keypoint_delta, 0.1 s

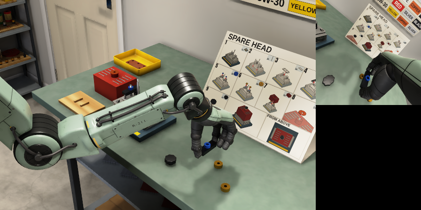R 137 681 879, 1 100 0, 71 -1 70, 59, tips 20 16 149, 27 96 151, 5 91 150, -16 89 146. Base. Camera 785, 0 53 85, 100 0 0

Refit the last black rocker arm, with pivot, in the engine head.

R473480539508500511487501490t501510499i500490499m500499500r500500500 B500500500
